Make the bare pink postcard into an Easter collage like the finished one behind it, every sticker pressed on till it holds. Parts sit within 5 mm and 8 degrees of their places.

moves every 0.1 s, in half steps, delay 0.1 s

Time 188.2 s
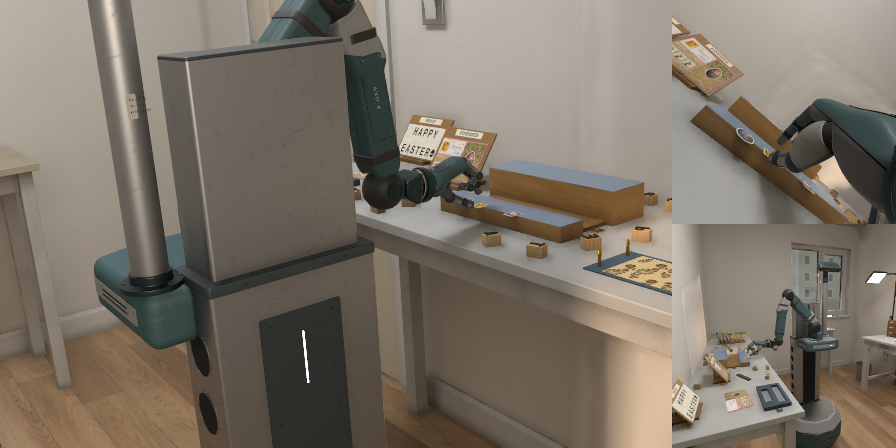C517 R558611644559570540558429539006t515532624i515562625m506544575e496508597

R505514503
R507508505
R507504505
R507500505
hold
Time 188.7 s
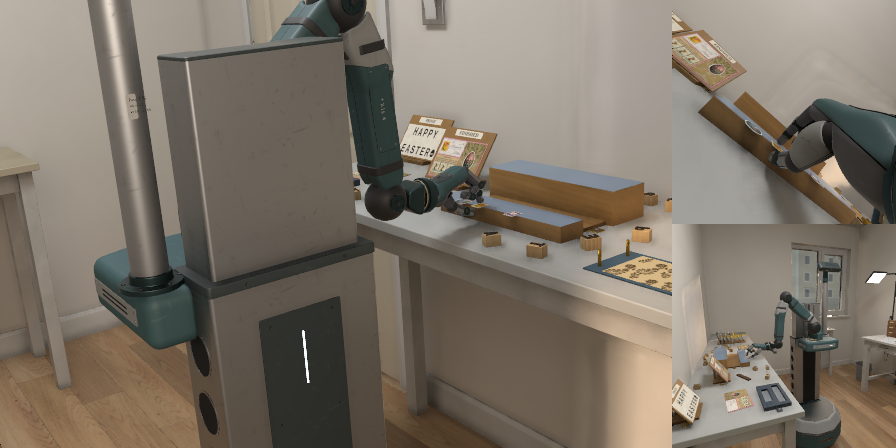C517 R560614645559569541558428539006t515532624i515562625m506544575e500511599

hold
hold
R500496500
R500494500
R498492501
R500490500
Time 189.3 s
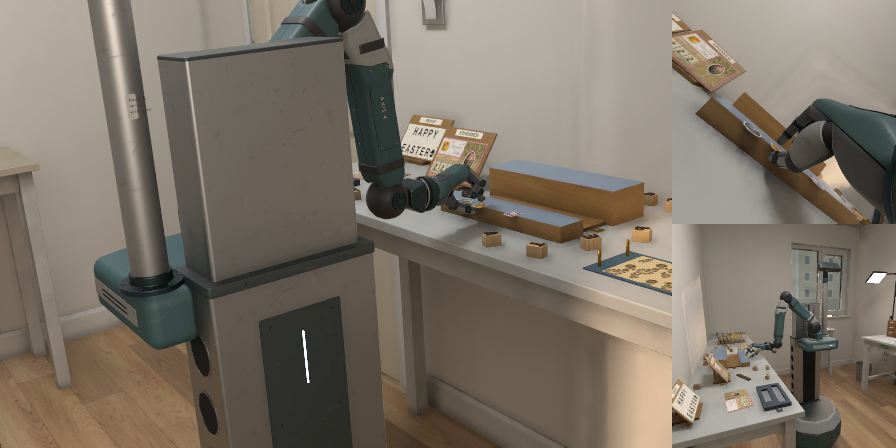C517 R560613645559569541558428539006t515532625i515562625m506544575e499511599

R501490502
R503488503
R505486503
R505482503
R507474502498500501500
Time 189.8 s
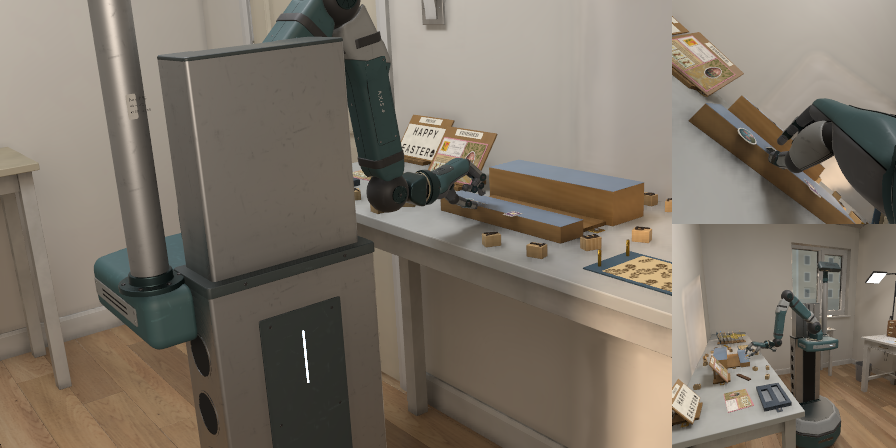C517 R561610646559569541557428539006t515532625i515562625m506544575e497509598

R508464501497500505500t500505500i500496500
R513466500494502508500
R516474500494502508500i500496500
R510484499i500499500m500500499
hold
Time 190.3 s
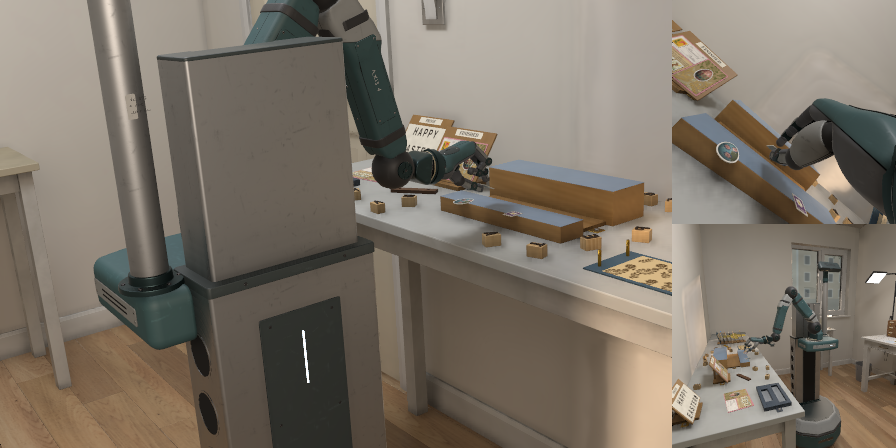C517 R563603646557573538561432541001t515536625i516559625m506544575e490502592

Ri500499500
hold
hold
B504500500
B512500500
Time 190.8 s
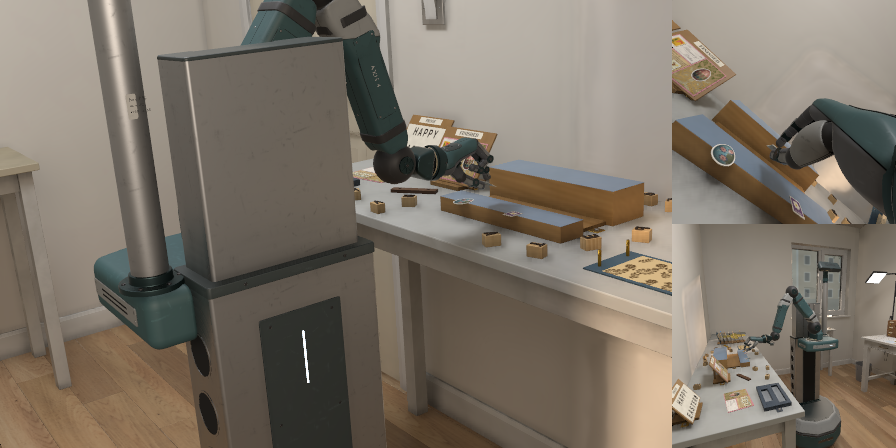C517 R564602646556574537562433541000t515536625i516557625m506544574e490501592

B521500500
B529500500
B536500500
B543500500
B549500500
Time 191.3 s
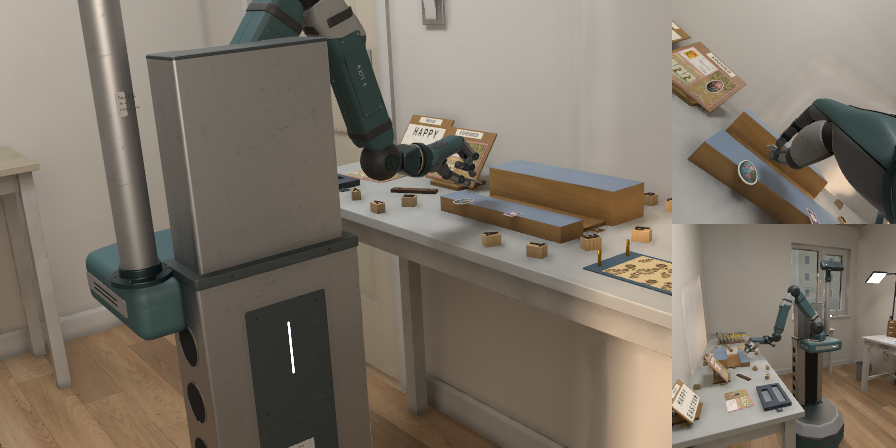C517 R557602656556574537562433541000t515536625i516557625m506544574e483501602

B555500500
B560500500
B564500500
B567500499
B568500499
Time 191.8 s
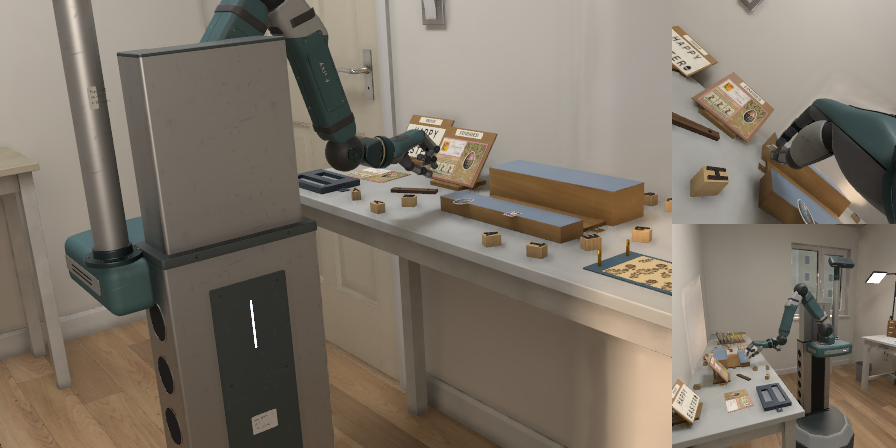C517 R542602679556574537562433541000t515536625i516557625m506544574e466501628

B570500500
B570500500
B568500500
R502500499 B565500500
B562500500
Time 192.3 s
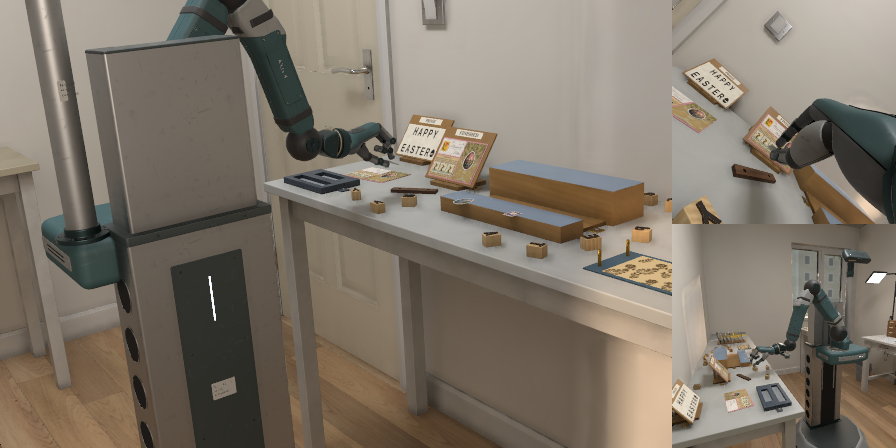C517 R521602711556574537562433541000t515536625i516557625m506544574e445501660

B558500500
B553500500
B548500500
B541500500
B534500500
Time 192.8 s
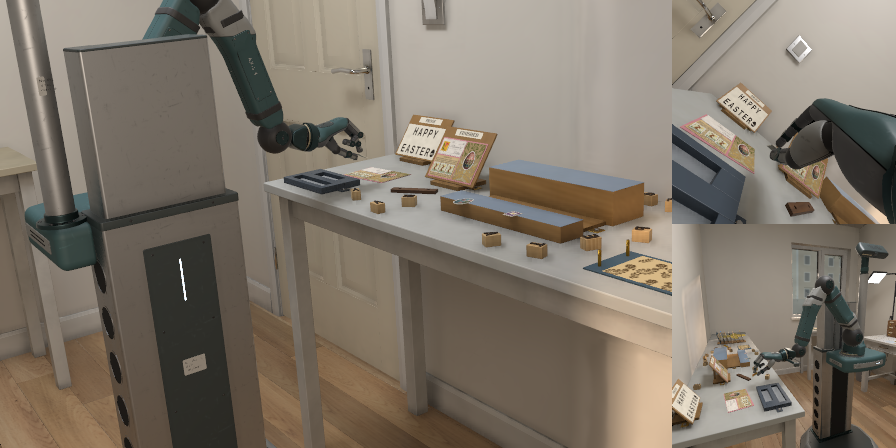C517 R502602740556574537562433541000t515536625i516557625m506544574e428501686

B526500500
B517500500
B509500500
hold
hold
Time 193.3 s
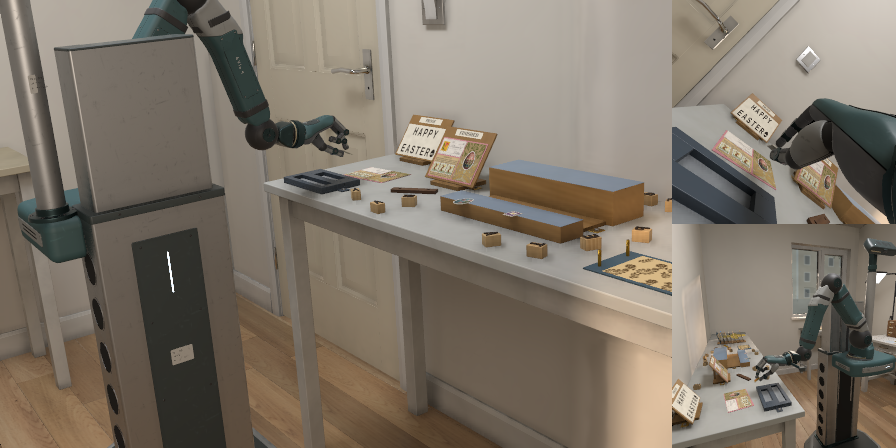C517 R495602750556574537562433541000t515536625i516557625m506544574e421501696

hold
hold
hold
R496508527495494507500
R495518556490490513500
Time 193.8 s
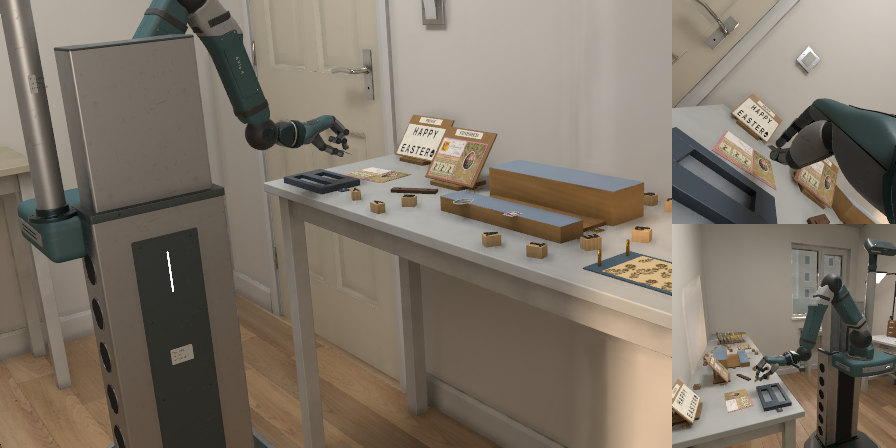C517 R495602750556574537562433541000t515536625i516557625m506544574e421501696

R512528579489488517500
R534534589489490517500
R555536584489494515500
R567536574490498513500
R562528558492498509500
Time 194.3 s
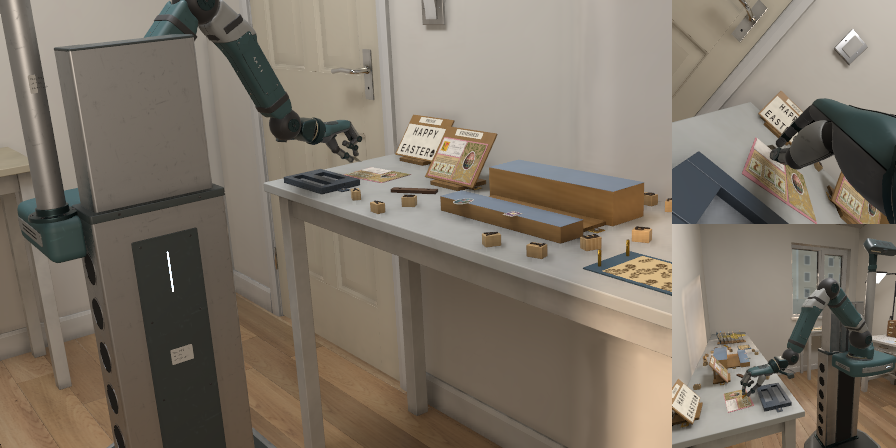C517 R503611772541586532567448553000t515536625i516557625m506544574e424507704

R546520542495500507500
R526510522
R512504508500500500500
hold
hold
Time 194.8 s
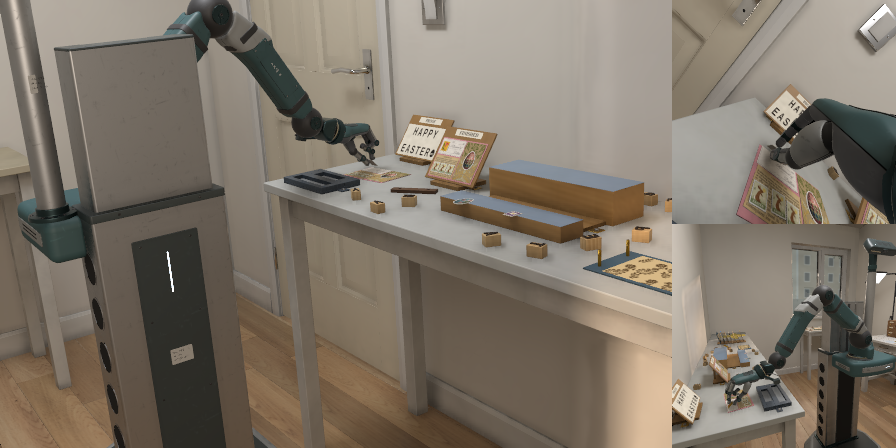C517 R512616779537588529569453555000t515536625i516557625m506544574e430515710

hold
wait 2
R496506498495500507500
R495514497489500512500
R495512497486500517500
R497508497484500521500
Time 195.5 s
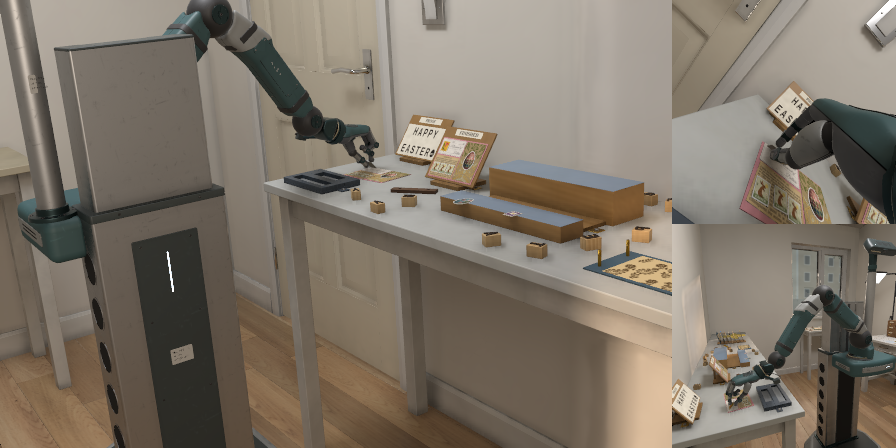C517 R511617779533591526571458557000t515536625i516557625m506544574e430515710

R500506500482500523500
R504504502481500524500
R504504502479500525500
R503504503479500525500t500499500
R503504503479500525500
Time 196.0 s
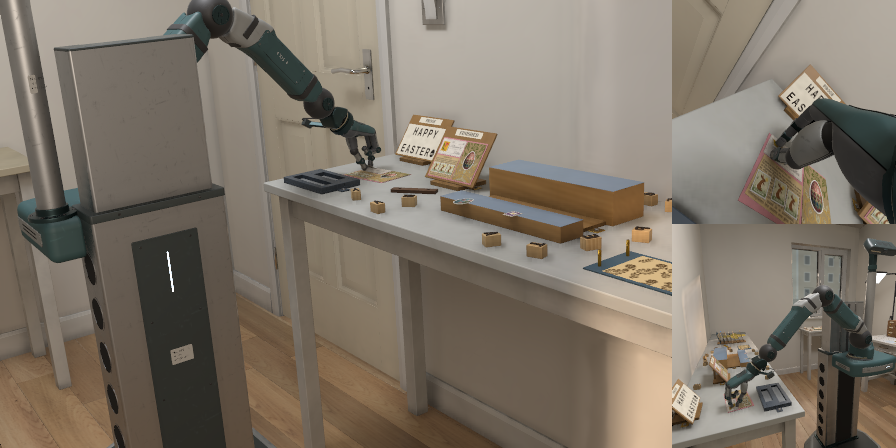C517 R510619778512599510577485562000t515536625i516557625m506544574e431516710

R501506502479500525500
R501504502481500524500t500501500
R500508500482500523500
R500512500486500517500
R499514498489500512500
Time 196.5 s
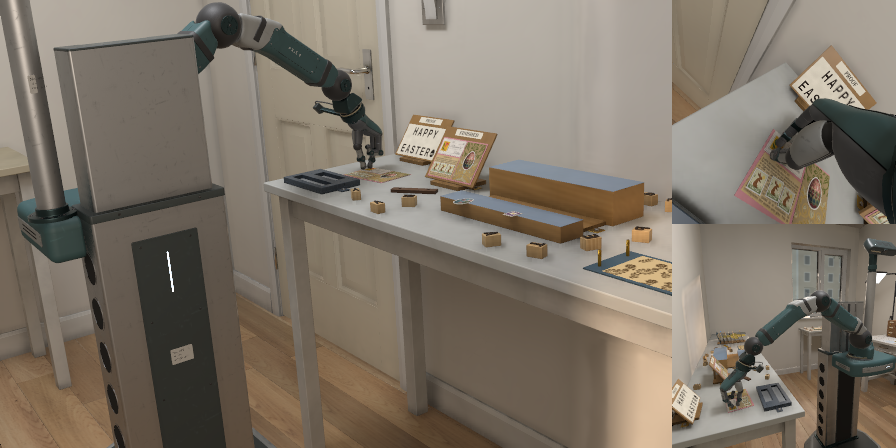C517 R510619778490599492578513562000t515536625i516558625m506544574e434522713

R497518497494500508500
R497522497
hold
hold
R497520497i499505502
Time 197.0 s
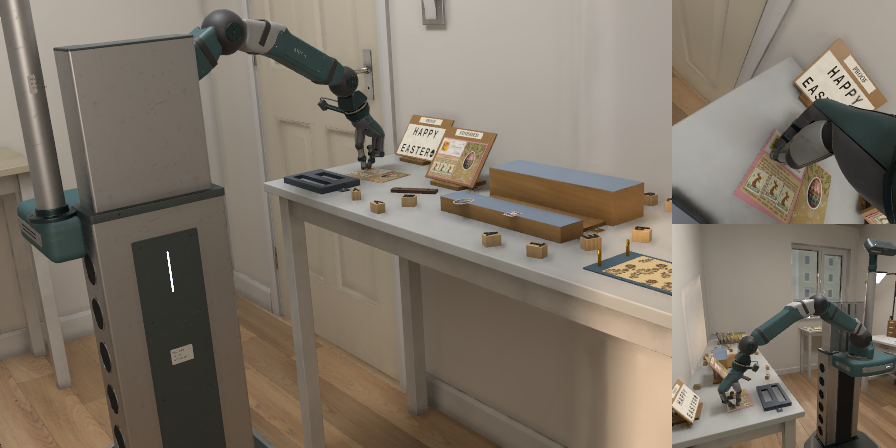C517 R510619778484598488577520561000t515537625i517553624m506544574e436525714

R497516497
R497498497i499508503
R496480495500498500500t500494500i498516503
R492466494508500491500t500483500i498527501
R484454487516500481500i499519500
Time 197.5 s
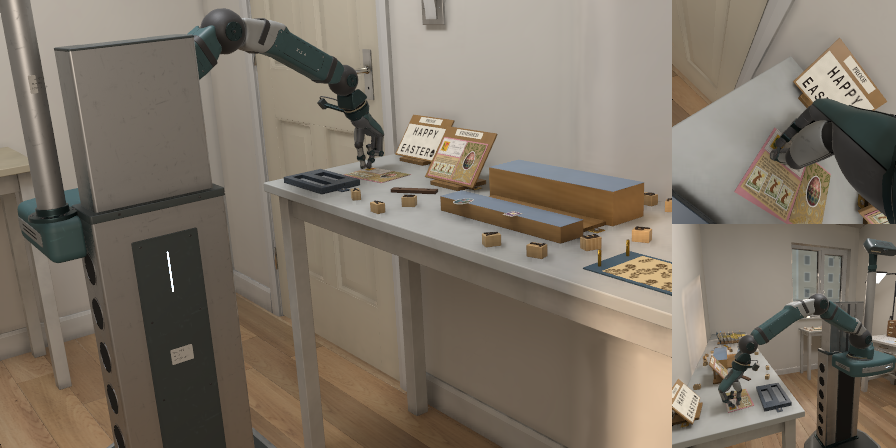C517 R510618778484598487576520561001t515536625i516559626m506544574e435524714

R471444475519500476500i500508499
R460434465521500475500
R449424454519500476500
R443422448518500477500i500499500
R454436442521502475500
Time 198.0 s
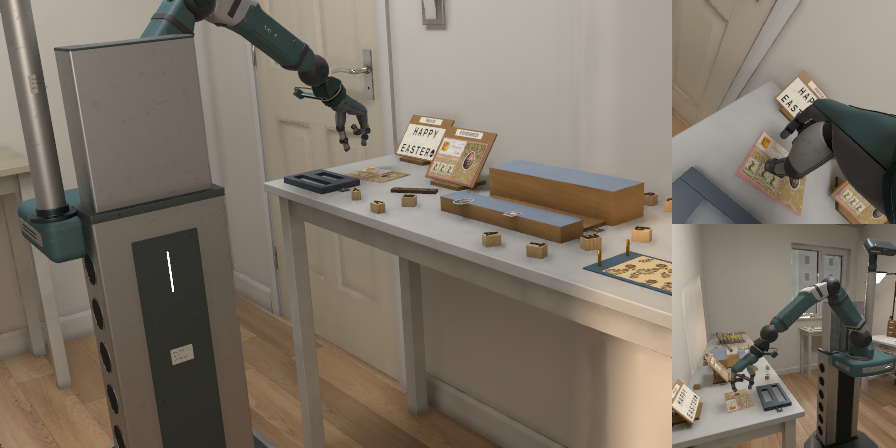C517 R502601771506600504578493562025t515520625i515575626m506544574e421503702

R467452439524506469500
R484474440526508465500
R499492446524508467500
R506502458521508472500
R507504468515506477500
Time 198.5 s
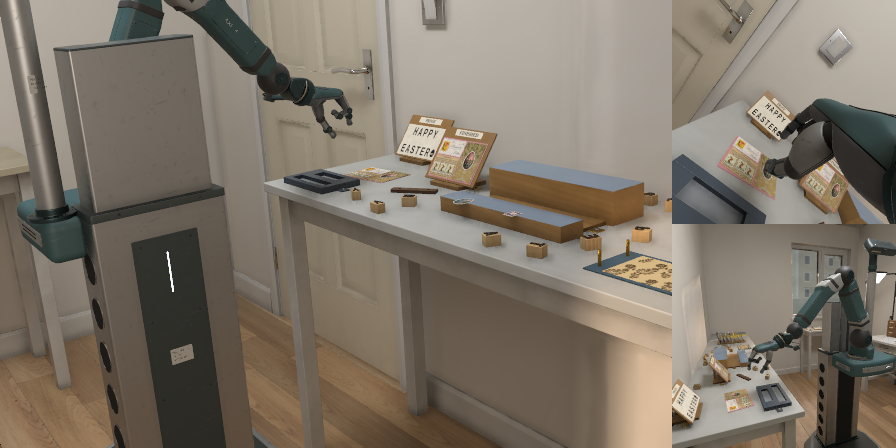C517 R495590757532592523574460554025t515519625i515575626m506544574e407492689

R505504481507504486500
hold
R502500499500500500500
hold
R500500500
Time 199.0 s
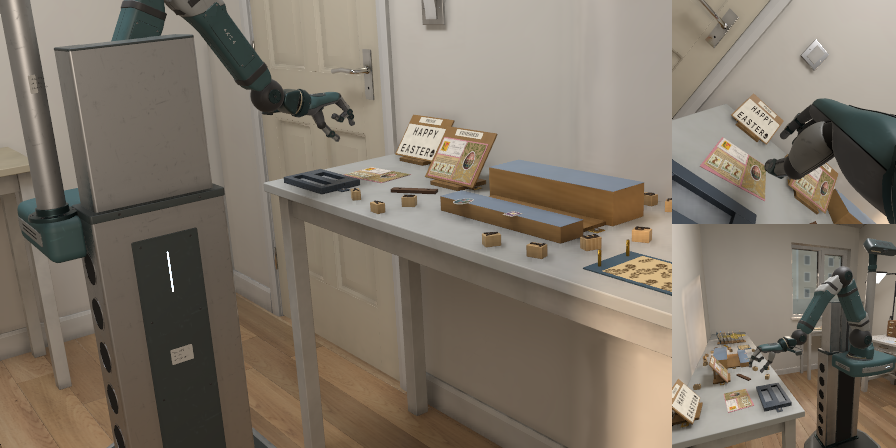C517 R497590752545584530570446547025t515519625i515575626m506544574e409493689

hold
hold
hold
hold
hold
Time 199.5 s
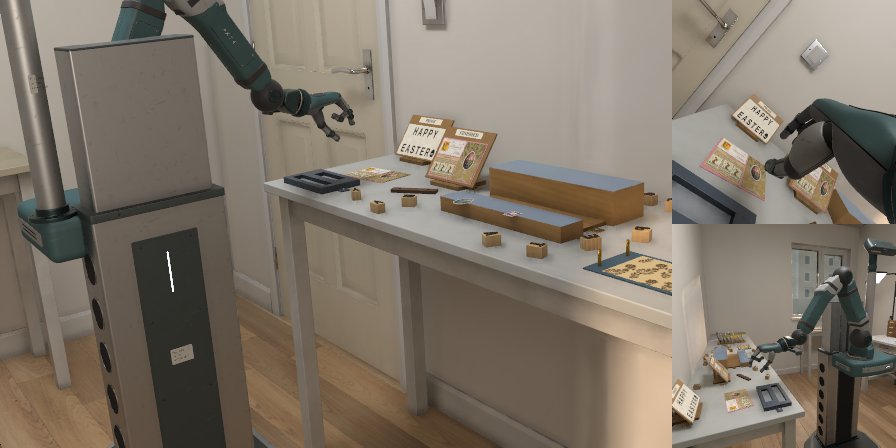C517 R497590752545584530570446547025t515519625i515575626m506544574e409493689

hold
hold
hold
hold
hold
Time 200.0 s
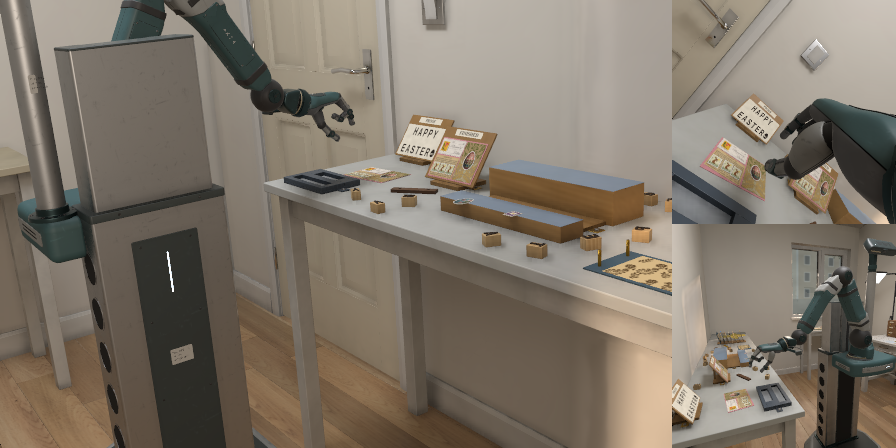C517 R497590752545584530570446547025t515519625i515575626m506544574e409493689

done
